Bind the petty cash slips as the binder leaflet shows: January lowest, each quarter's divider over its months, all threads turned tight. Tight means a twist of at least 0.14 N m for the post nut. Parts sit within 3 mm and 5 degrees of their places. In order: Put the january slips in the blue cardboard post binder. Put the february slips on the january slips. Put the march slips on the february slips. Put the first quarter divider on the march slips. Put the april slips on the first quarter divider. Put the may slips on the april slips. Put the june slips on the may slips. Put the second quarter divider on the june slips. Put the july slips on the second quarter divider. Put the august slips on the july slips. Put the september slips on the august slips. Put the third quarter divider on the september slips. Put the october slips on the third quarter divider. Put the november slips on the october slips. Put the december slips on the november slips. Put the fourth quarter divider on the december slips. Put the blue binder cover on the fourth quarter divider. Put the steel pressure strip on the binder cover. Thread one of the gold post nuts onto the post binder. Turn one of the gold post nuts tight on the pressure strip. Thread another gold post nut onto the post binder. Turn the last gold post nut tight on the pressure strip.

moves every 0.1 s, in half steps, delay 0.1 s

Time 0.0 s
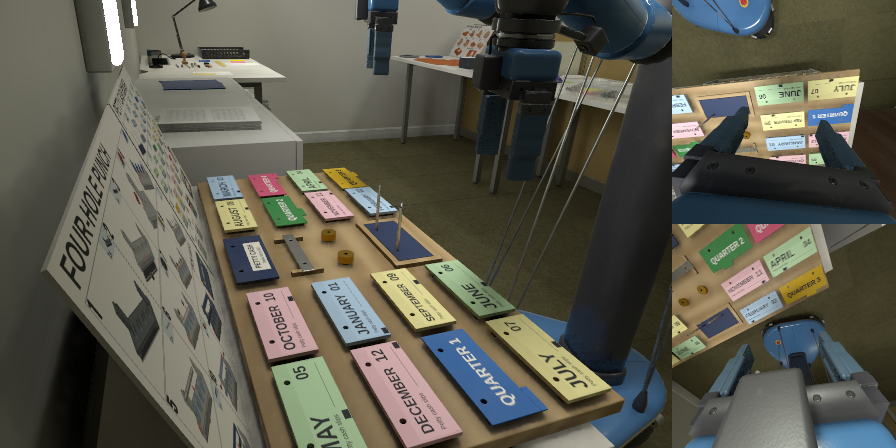C524 R518527490499600500495500600094e582494530 L548542390500600500505500400094e611504436

hold
B501501501
B505504505
B511508509
B516511513
B521515517
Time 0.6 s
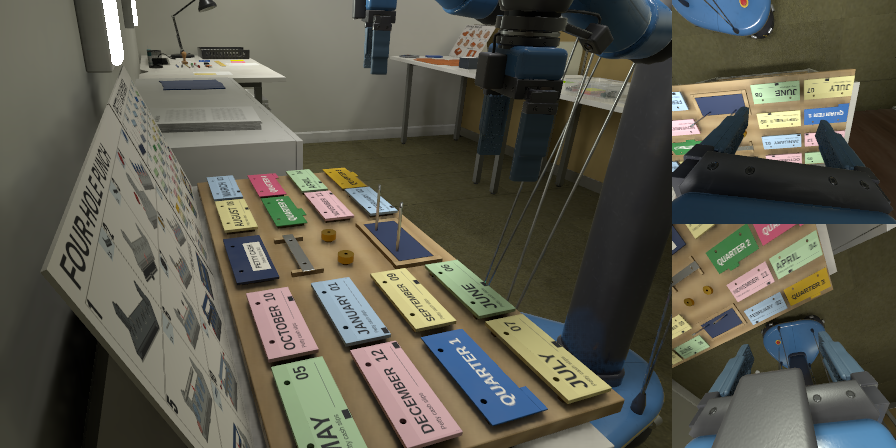C524 R516527486499600500493500600094e580494528 L548542387500600500507500400094e609504434

B525518521
B528521524
B531523526
B533524528
B534525529
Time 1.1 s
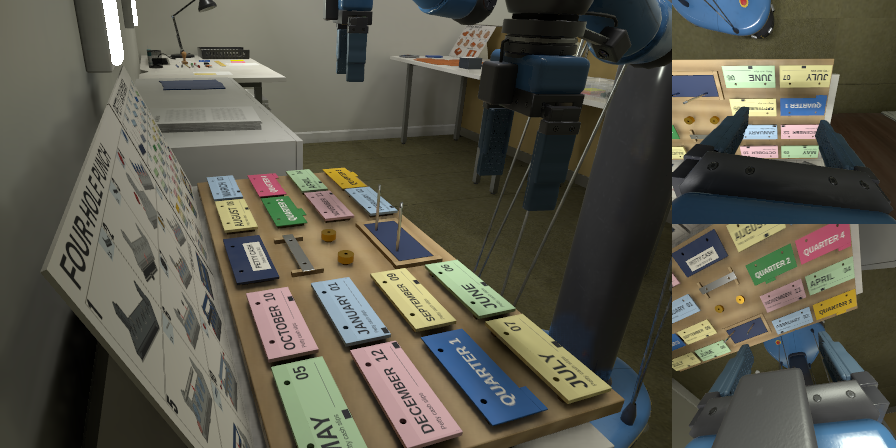C524 R503527462499600500484500599094e564494511 L543542366500600500516500401094e602504420

B534525530
B534525529
B532524528
B530523526
B528520524
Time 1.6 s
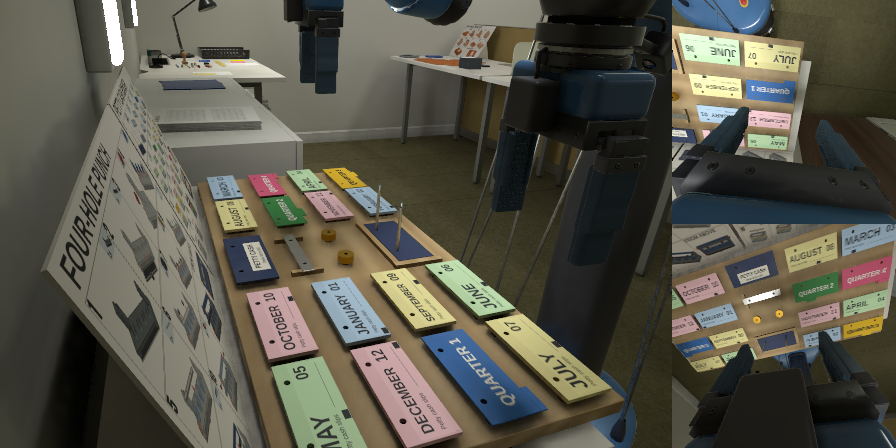C524 R490527431500600500473500596094e546494487 L541542340500600500527500404094e593504400

B525518521
B520515517
B515511513
B511507509
B506504505
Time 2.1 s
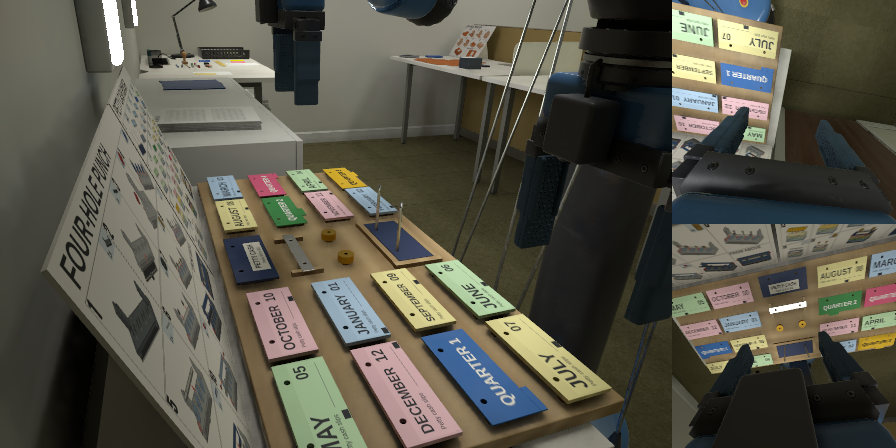C524 R484527412500600500467500594094e535494470 L542543324500600500533500406094e589504387

hold
hold
hold
hold
hold
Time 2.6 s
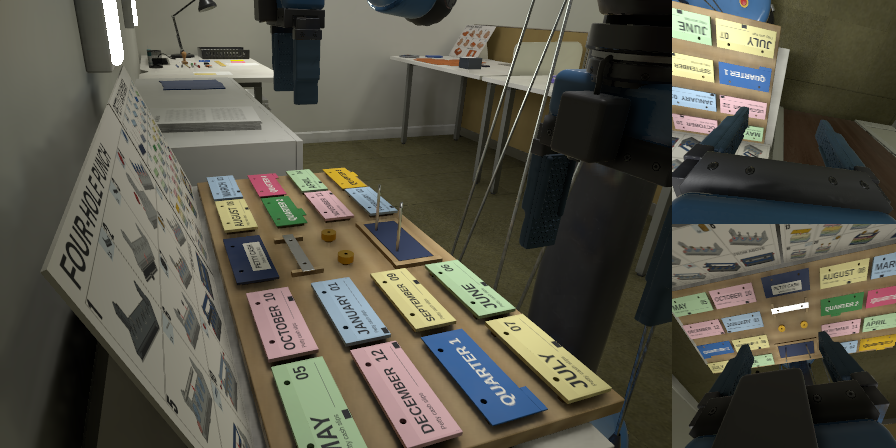C524 R484527411499600500466500594094e534494468 L542542324500600500533500406094e589504385

R500502500500498500477 L498502501500502500477
R507506512500488500500 L490502513500514500500
R516514530500476500500 L478502530500528500500
R526526556500464500500 L461508554500542500500
R534536572499454498500 L448516572500552500500
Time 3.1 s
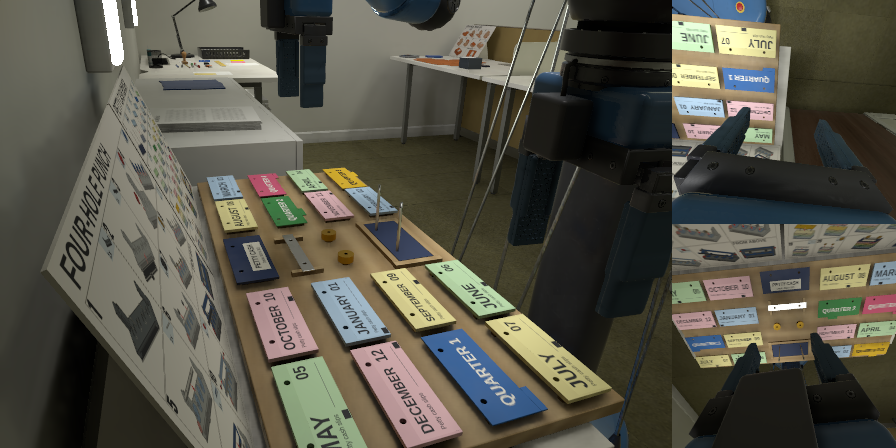C524 R486529413499600500458500591073e536496470 L539543327500600500523500403090e589504387

R538540577499450498500 L441522580500556500500
R538542577500450500500 L440526579500556500500
R539542579503452500500 L443528576501556502500
R540540576503452500500 L443528576501558502500
R540540576500450500500 L443528576501558502500
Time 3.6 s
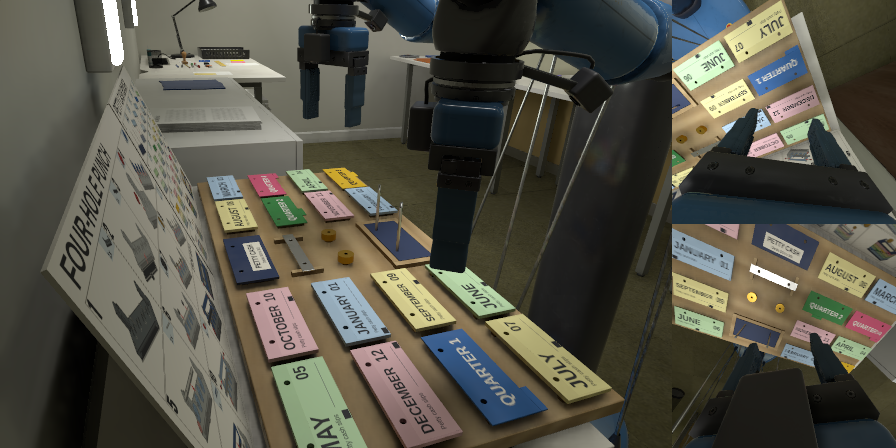C524 R498541436500600500419500558071e551504489 L523550350500600500465500406071e589504393

R538542577500450500500 L443528576501556502500
R539542579500450500500 L441528577501556502500
R539540579500450500500 L442526574500558500500
R538540577500450500500 L450522563500558500500
R537540575500450500500 L463518547501554502500
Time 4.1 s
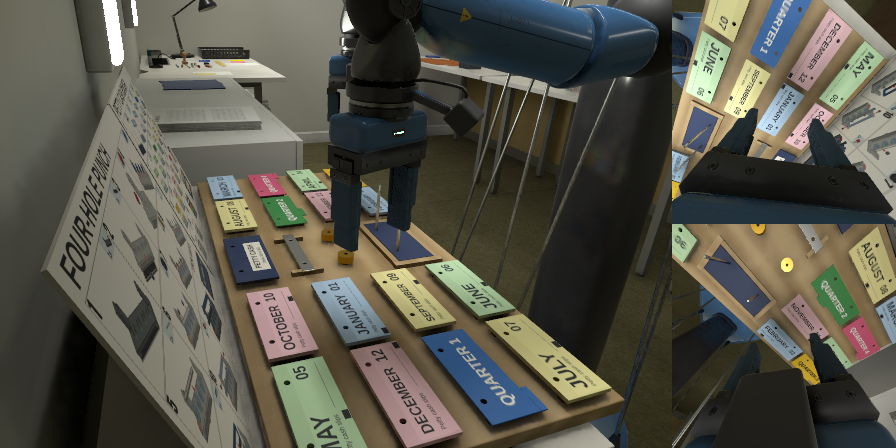C524 R509552458500600500401500514071e569505506 L507558372501600499421500439071e584504395

R533532564500450500500 L476510531501544502500
R526524546501452502500 L487506518501534502500
R516516530501460502500 L495502507501518502500
R509510518500472500500 L498500501
R503504508500484500500
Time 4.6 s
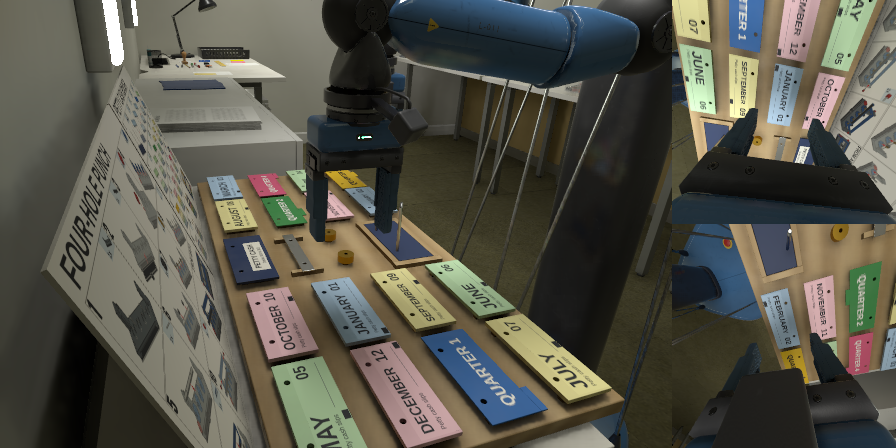C524 R516560471500600500404500471071e583502514 L503560378500600500406500467071e581503395

hold
hold
R500500500 L500500500
R500510500e499510498 L500508500e497508500
R500524500e499526498 L500524500e497524500
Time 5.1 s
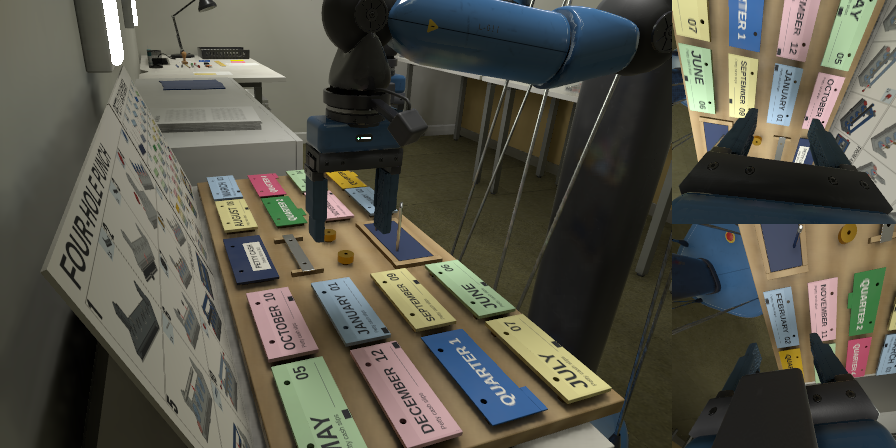C524 R516560472500600500406500467071e584502514 L503560378500600500406500466071e581503395

R500538500e499538498 L500540500e499538498
R500548500e500542500 L500548500e500542500
R500550500e500542500 L500548500e500540500
R500546500e500540500 L500544500e499540498
R500538500e500540500 L500540500e499540498
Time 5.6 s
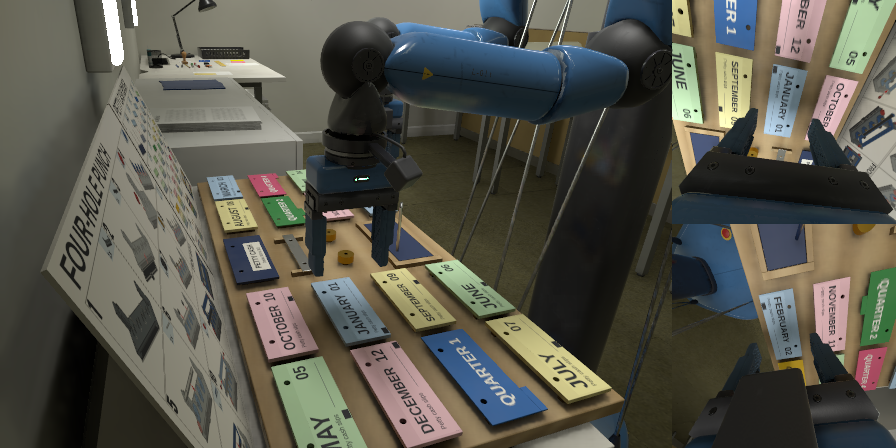C524 R516572472500600500406500467071e584511514 L503572378500600500406500466071e581513395

R500534500e500540500 L500536500e499540498
R500528500e500540500 L500528500e500540500
R500514500e500526500 L500512500e500526500
hold
hold
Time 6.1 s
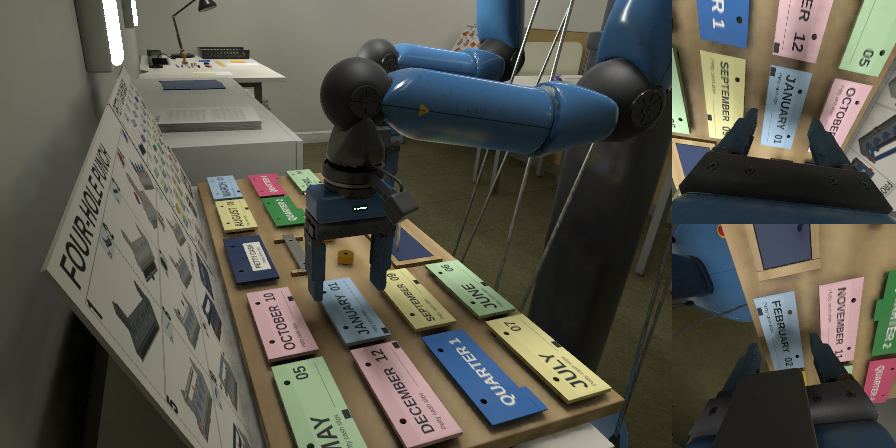C524 R516579472500600500406500467071e584522514 L503579378500600500406500466071e581523395

hold
hold
L501514502502502499500
L504526502
L503530500
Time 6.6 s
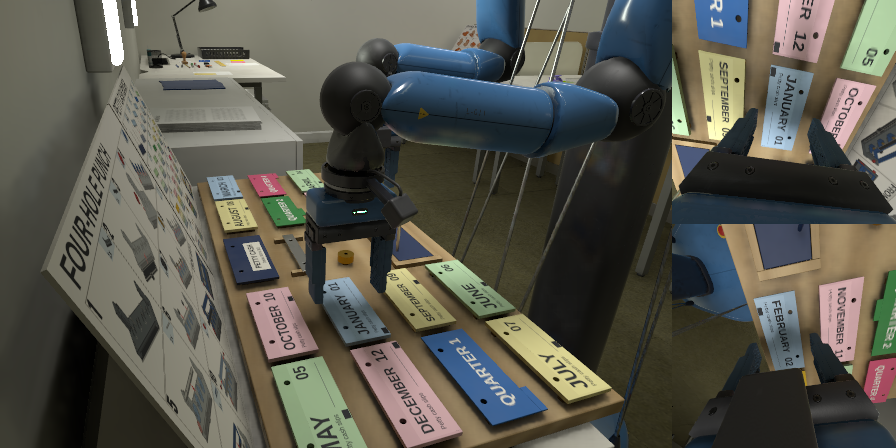C524 R516579472500600500406500467071e584521514 L503582378500600501406501467071e581523395

L501530502
L501524502
L501514502
L500506500
hold
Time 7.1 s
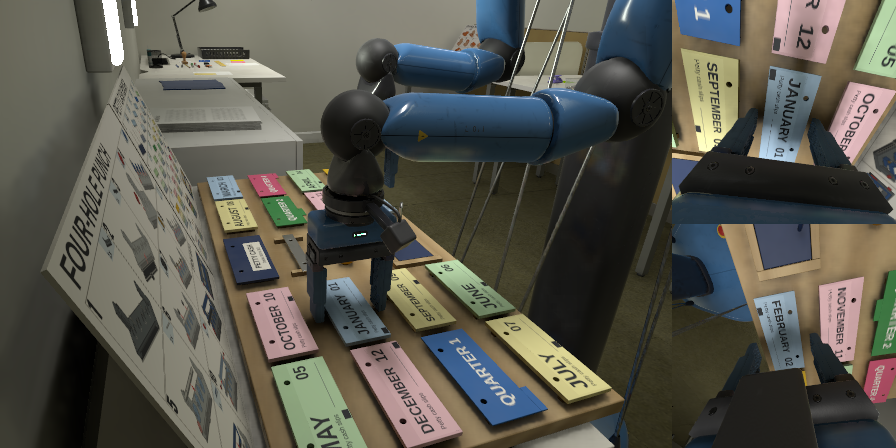C524 R516579472500600500406500467071e584521514 L503588378500600501406500467071e581523395

hold
L500500500499500498478
hold
hold
hold
hold
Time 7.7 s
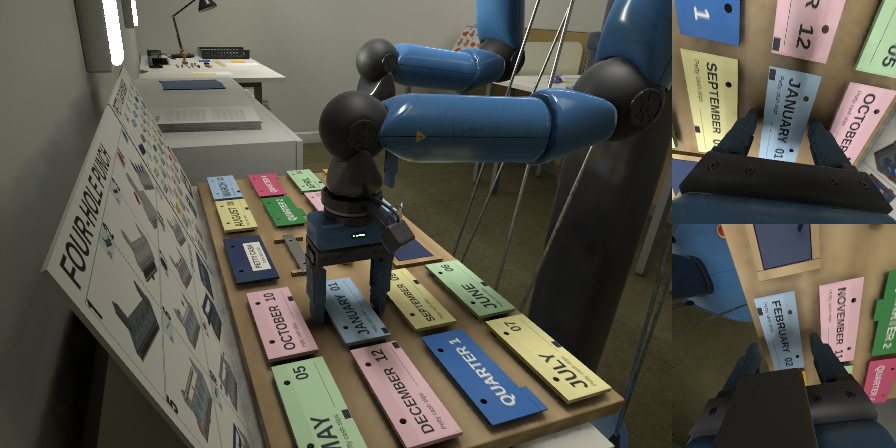C524 R516579472500600500406500467071e584521514 L503588378501600500406501467069e581523395

hold
L500496500
L500484500500500500493
L501466502500500500504
L502436512
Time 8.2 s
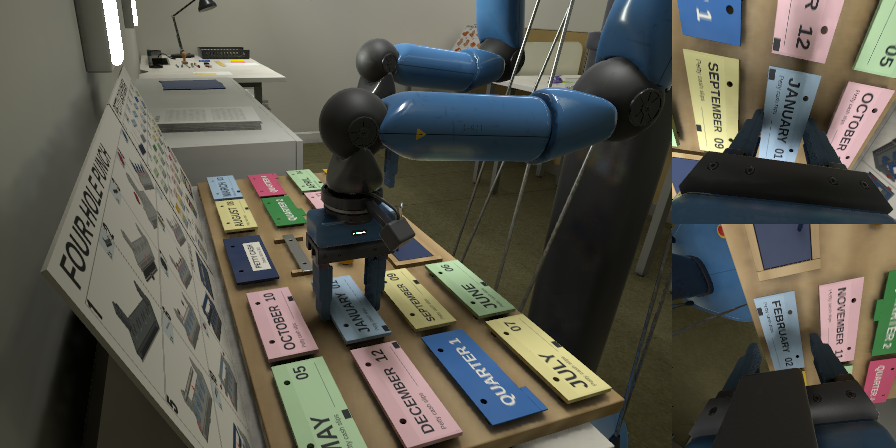C524 R516579472500600500406500467071e584521514 L503586378501600500406501467055e581523395

L503414526
L504416550500500500500
L506432575
L508458593
L510480602
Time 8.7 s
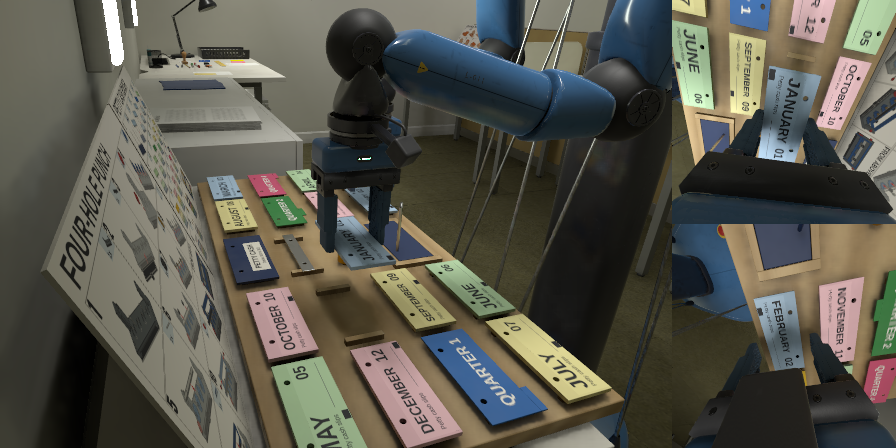C524 R516579472500600500406500467071e584521514 L504568386500600500406500467055e582523398

L509492605
L508498603
L508504591
L506506572
L504506550
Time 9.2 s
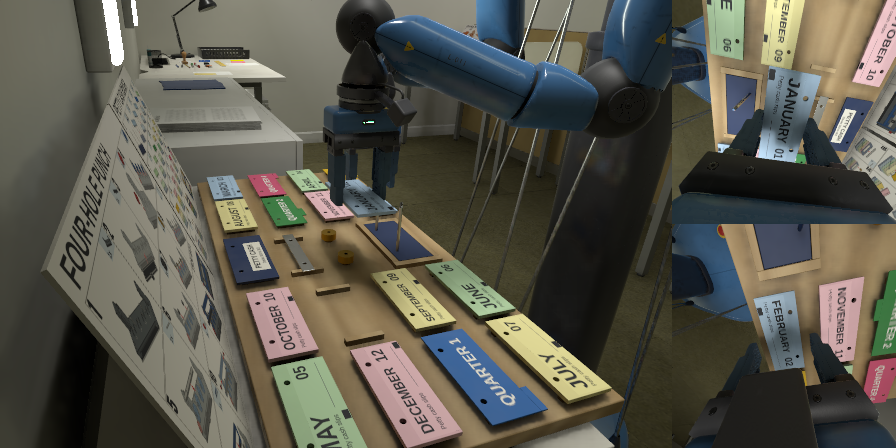C524 R516579472500600500406500467071e584521514 L507564416500600499406500467055e584523402

L502504532
L501502517
L502500509
L501500504
hold
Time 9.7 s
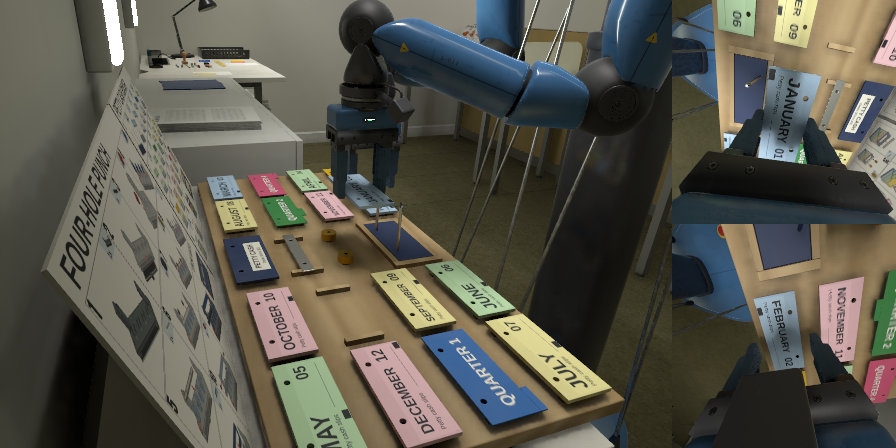C524 R516579472500600500406500467071e584521514 L508565424500600500406500467055e583523404

hold
hold
L510500503
L523500507
L551500519
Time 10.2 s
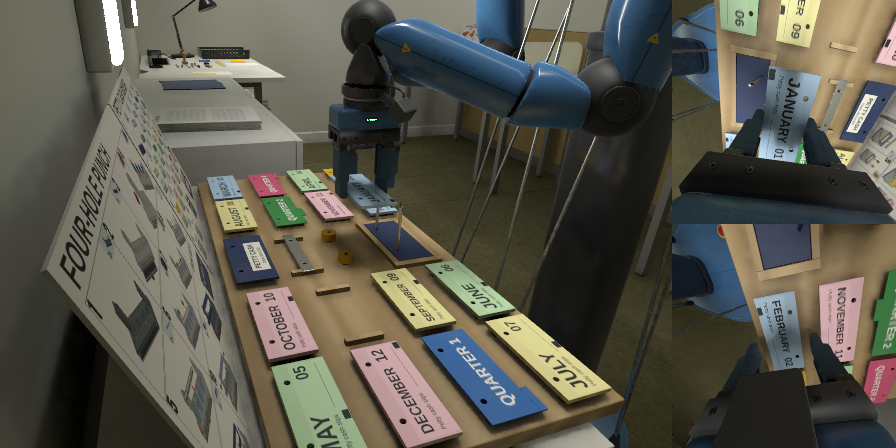C524 R516579472500600500406500467071e584521514 L510565425501600500406501467055e584523404

L572502527
L564502523
L541500516
R500500500 L522500508
L511502504
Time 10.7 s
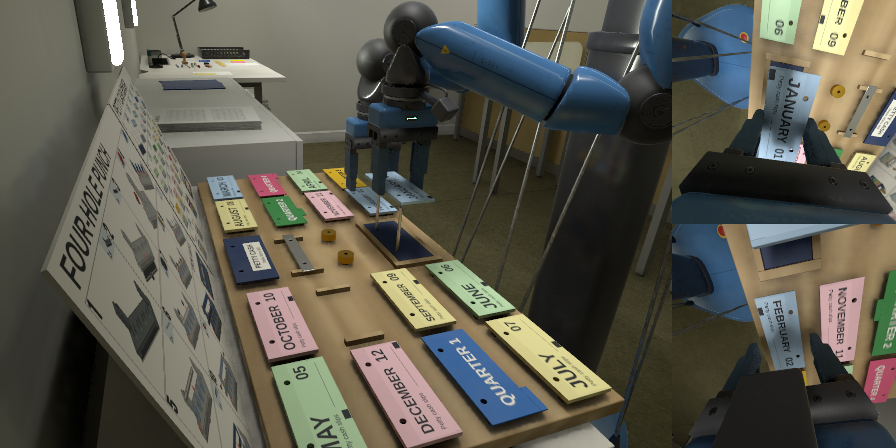C524 R517579472500600500406500467071e584521514 L523565430500600500406500467055e596525401

L504504502
L500506500
L500512500
L500516500
L500516500
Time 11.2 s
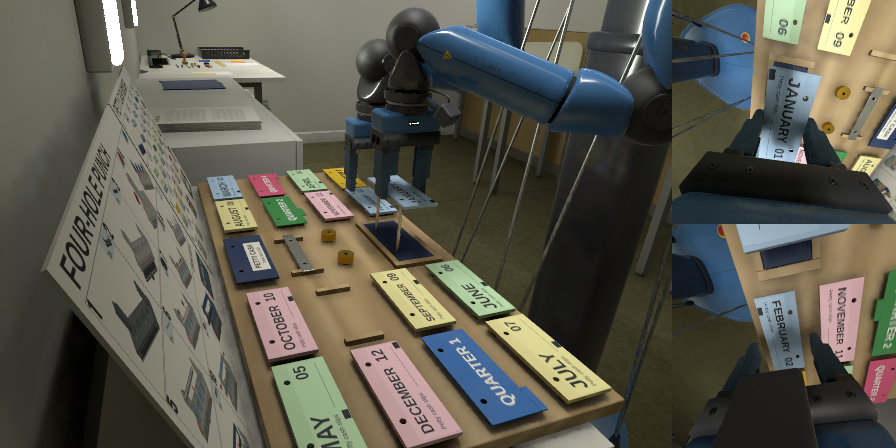C524 R516579472500600500406500467071e584521514 L525567430501600500406501467055e597525401

L500514500
L500508500
L500502500
hold
hold
R503512500 L500512500
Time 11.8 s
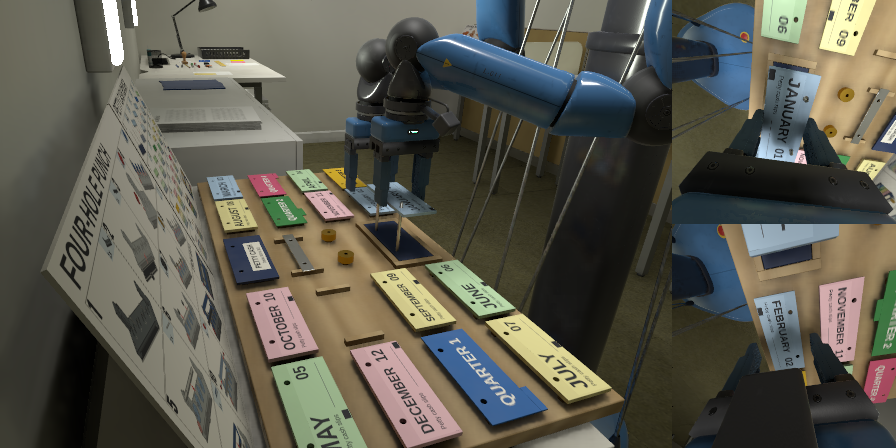C524 R517579472500600500406500467071e584521514 L525570430501600500406501467055e597525400

R503524500502500499500 L500530500
R503530500 L500548500
R500530500 L500560500
R501522502 L502554499
R500514500 L502538499
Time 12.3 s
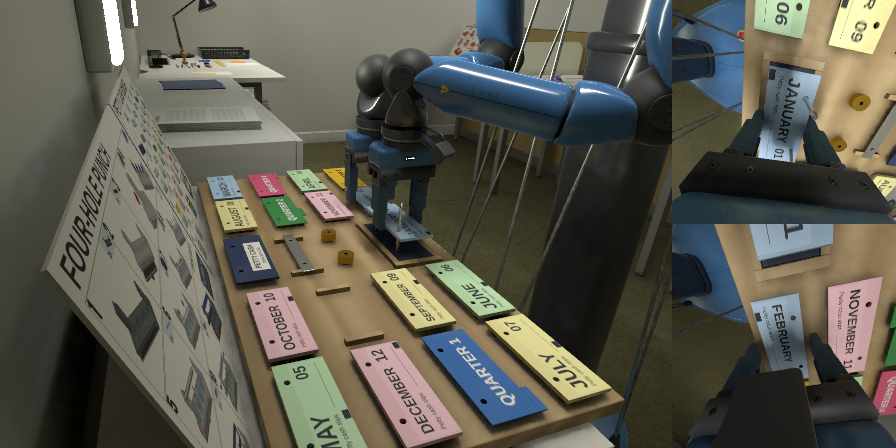C524 R517586472501600501406501467071e584521514 L525582430501600500406501467055e598525400

L500522500
L501512502
hold
hold
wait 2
R501500502500500500478 L500500500500500500516
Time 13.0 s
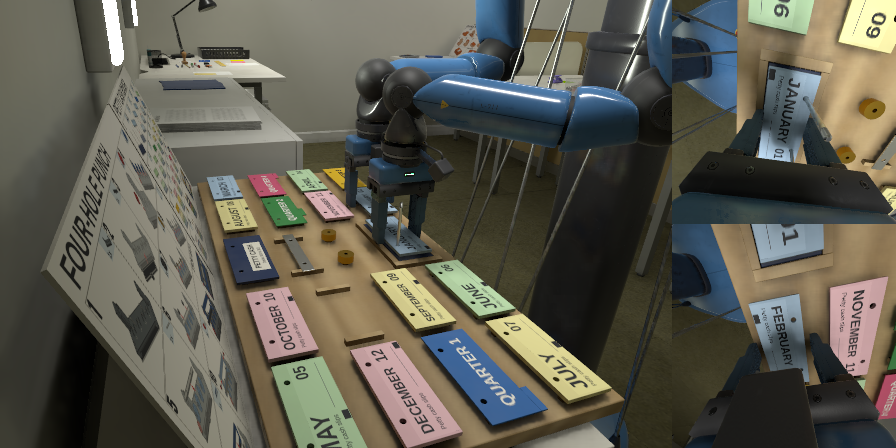C524 R517588472500600500406501467071e584521514 L525587430501600500406501467055e598525400

hold
R500500500
hold
hold
hold
R500498500 L500496500
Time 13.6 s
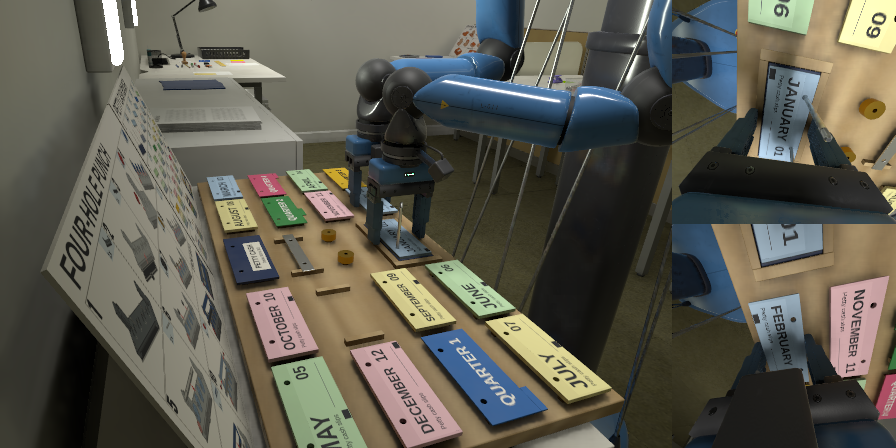C524 R517588472500600500406501467055e584521514 L525587430501600500406501467071e598525400

R500486500500500500493 L500480500
R502468499500500500504 L500458500
R502438493 L500432500
R505414483 L501414494
R513414464500500500500 L505418471
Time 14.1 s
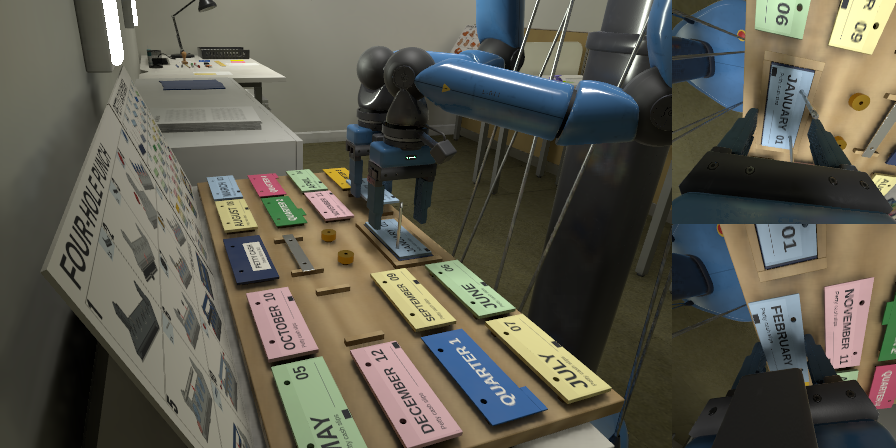C524 R517580471500600500406500467055e584521515 L525578430500600500406500467071e598525400

R522428444 L509438444
R527454422 L513468420
R532478408 L515494406
R534492404 L517508402
R533500407 L516514401
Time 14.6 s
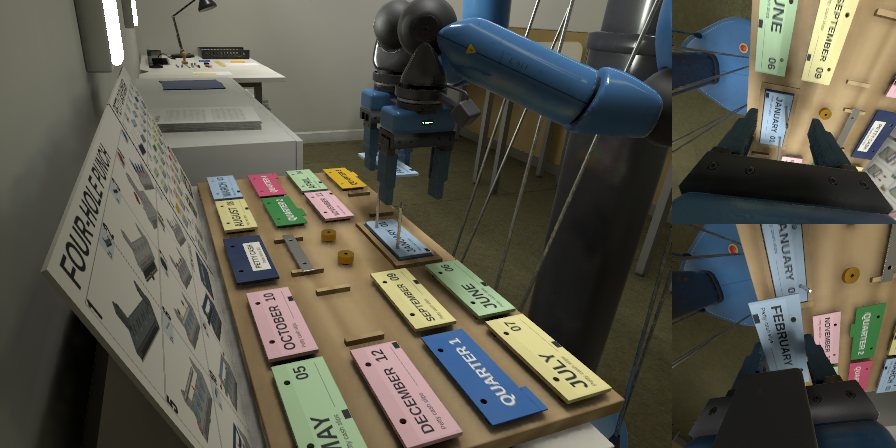C524 R523564455500600501406500467055e574523513 L527564414500600501406501467071e603525399

R529504421 L517520402
R524504437 L515524404
R518504455 L515526404
R510502471 L515526404
R506502482 L517526405
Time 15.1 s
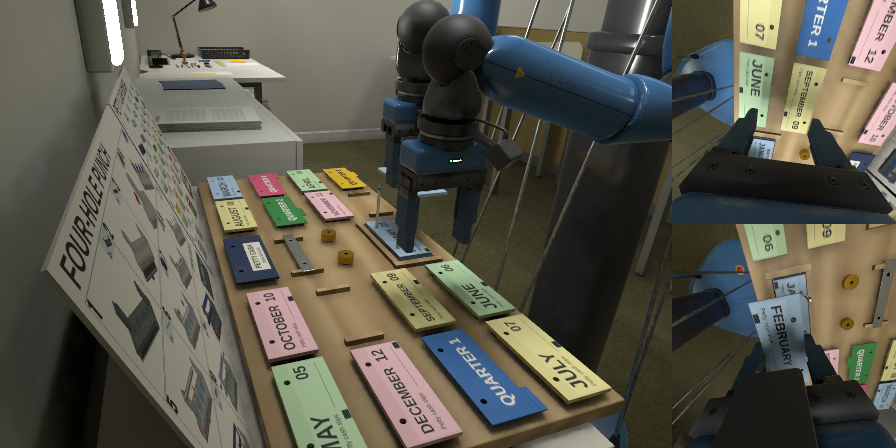C524 R530565435500600500406500467055e565525504 L531570387500600501406501467071e608524401

R503500490 L515524404
L515524404
R500500500 L515526406
L513522420
L510516438
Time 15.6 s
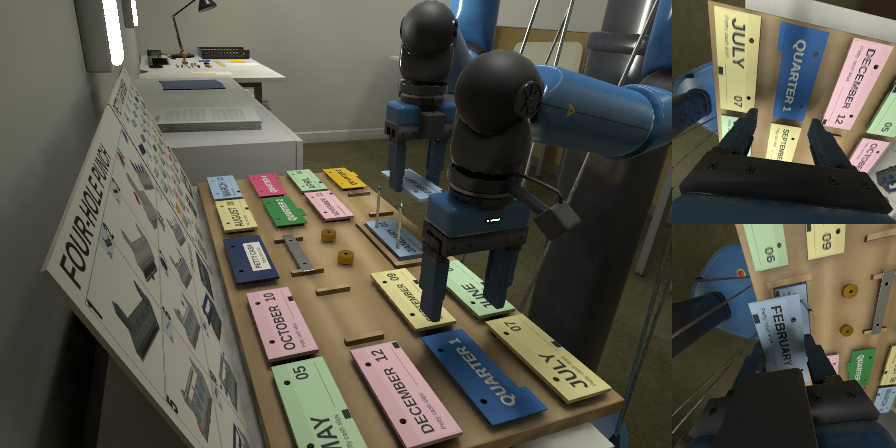C524 R530565432500600500406500467055e564525502 L535576361500600501406501467071e603525402

L506510459
L504506476
L501502489
hold
hold
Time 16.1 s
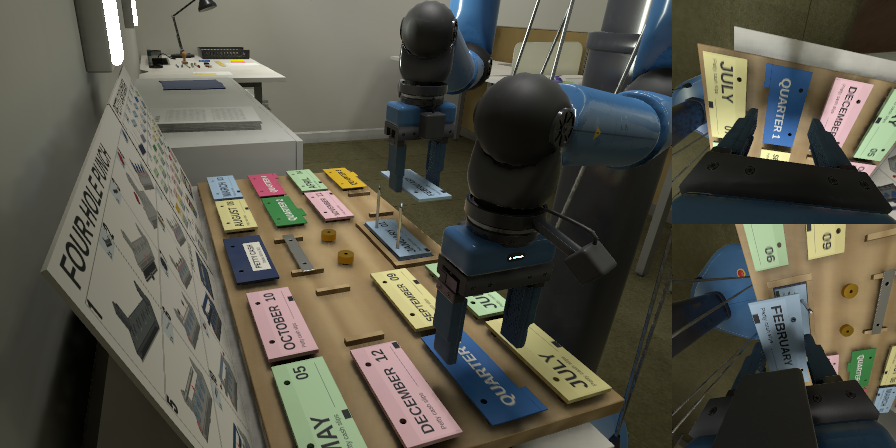C524 R530565432500600500406500467055e564525502 L536579351500600500406501467071e599525399

R493500498
R485500494
R480502491
R477502490
R482500494
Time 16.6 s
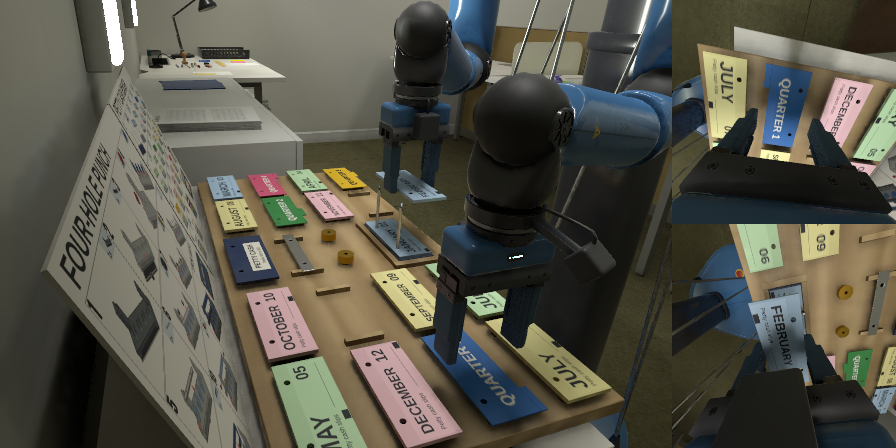C524 R528565432500600500406500467055e563525500 L536579351500600500406500467071e599525399

R491500495
R496504498
R500506500
R501512502
R501516502
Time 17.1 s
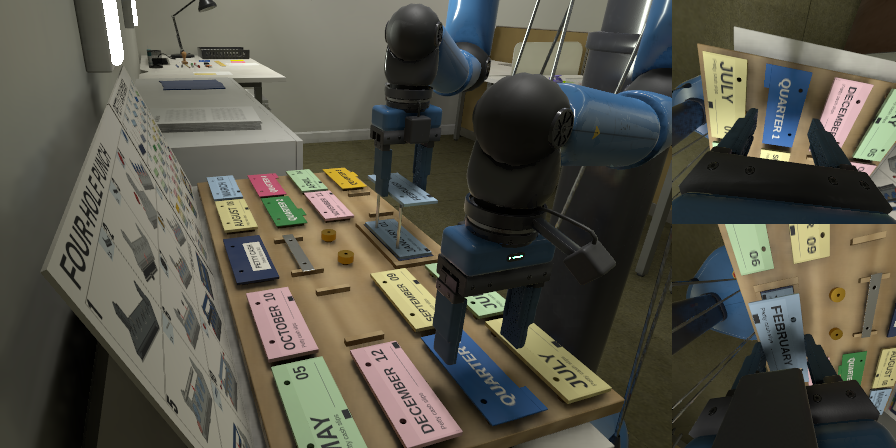C524 R525566430500600500406500467055e562525499 L536579351501600500406501467071e599525399

R500518500
R500514500
R500508500
hold
hold
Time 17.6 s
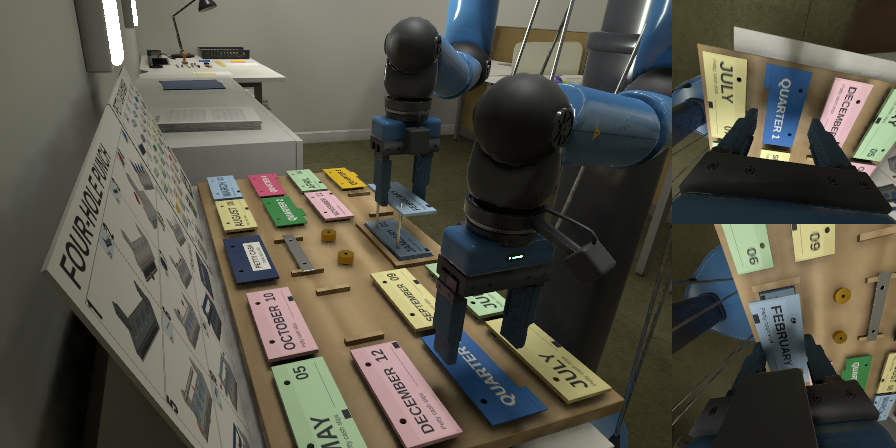C524 R525570430500600500406500467055e562525499 L536579351501600500406501467071e599525399

hold
R500512500
R500526500
R501544502
R500556500
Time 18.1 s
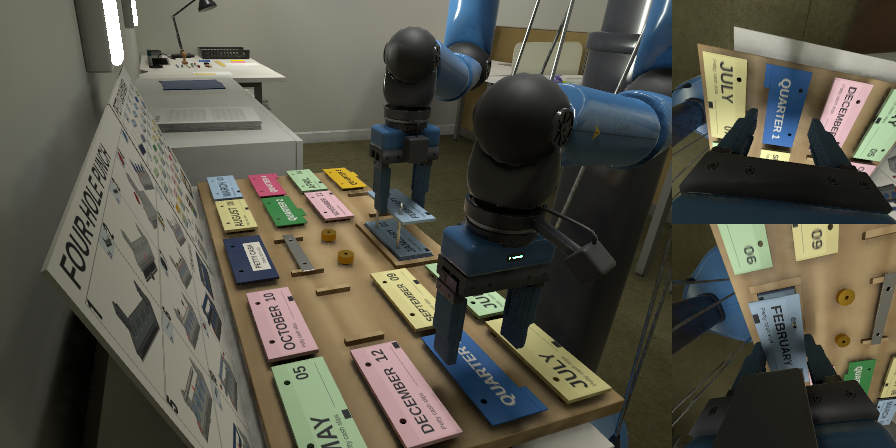C524 R525573430500600500406500467055e562525500 L536579351501600500406501467071e599525399

R500550500
R500534500
R501522502
R501512502
R500504500
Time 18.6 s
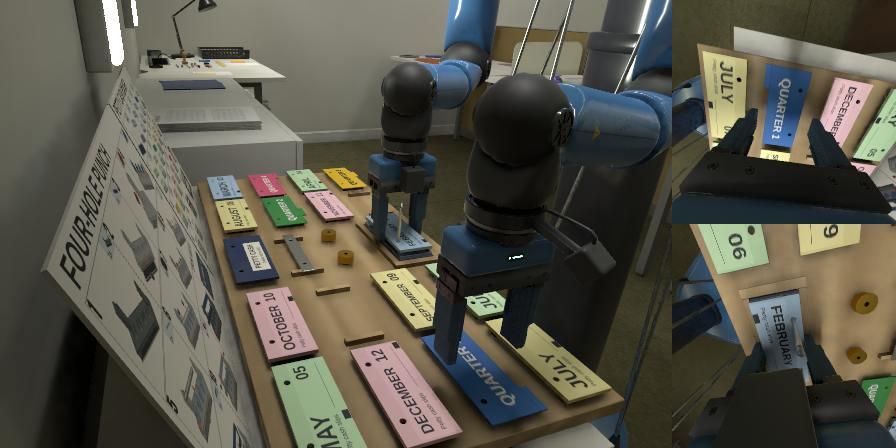C524 R525585430500600500406500467055e563525500 L536579351501600500406501467071e599525399

hold
hold
R500500500500500500516
hold
hold
hold
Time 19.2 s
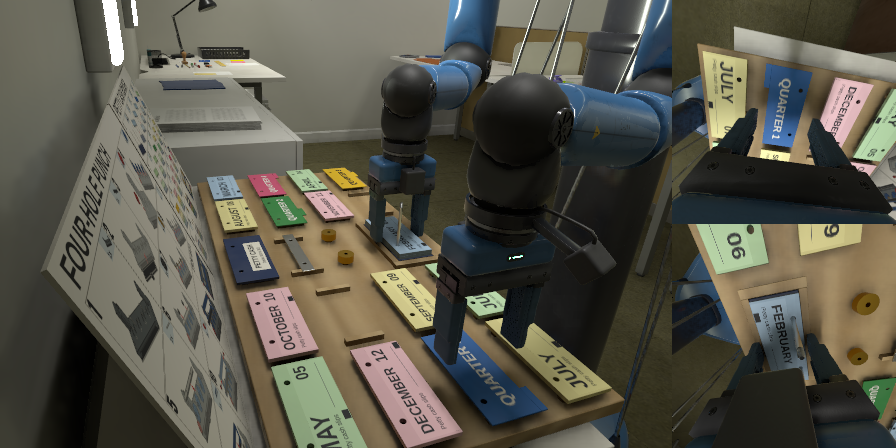C524 R525585430500600500406500467070e563525500 L536579351501600500406501467071e599525399

hold
hold
R500488500
R500468500
R500442500
R498416501
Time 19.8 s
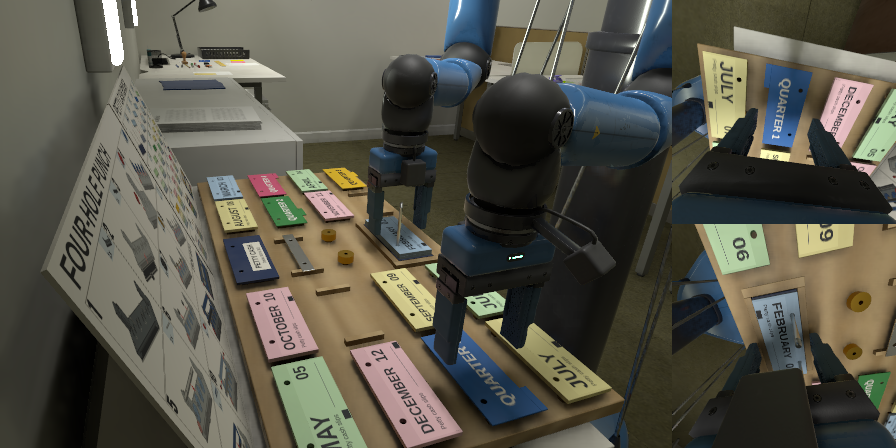C524 R525581430500600500406500467071e563525500 L536579351501600500406501467071e599525399

R482414512
R452436530
R428464544
R416488552
R410504557
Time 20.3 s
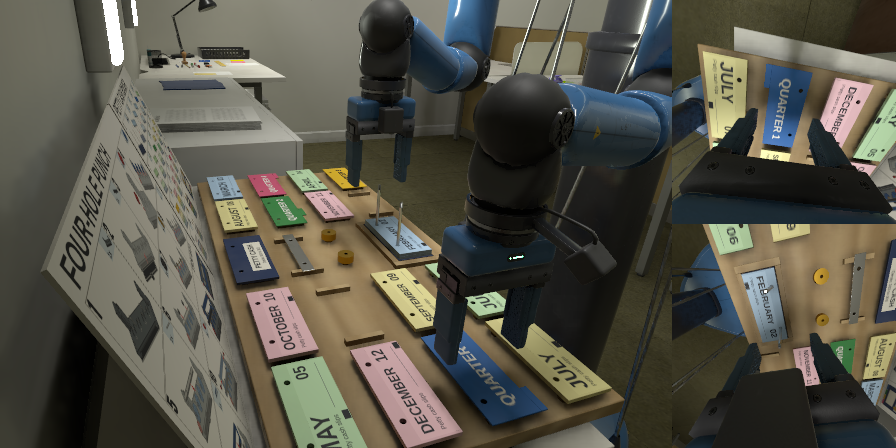C524 R516564436500600500406500467071e562525499 L536579351500600500406500467071e599525399

R411514558
R412518557
R411518555
R411520555
R410522557
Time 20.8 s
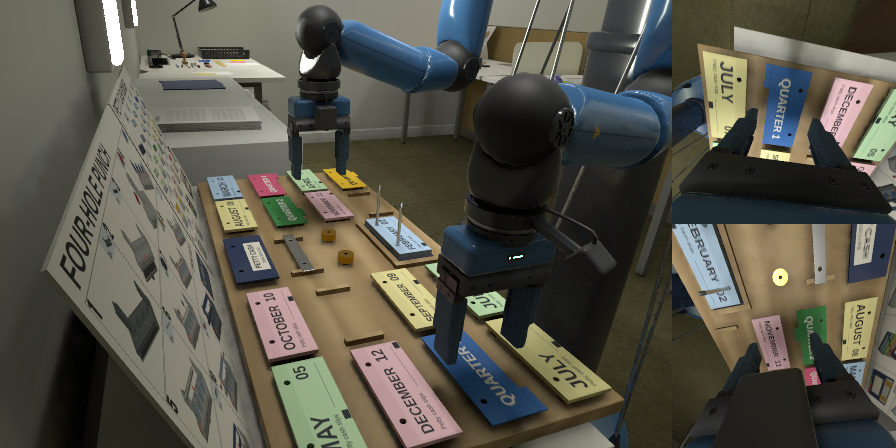C524 R489568454501600500406501467071e556524496 L536579351500600500406500467071e599525399

R411522558
R412520557
R411520555
R410520557
R410520557500500503500
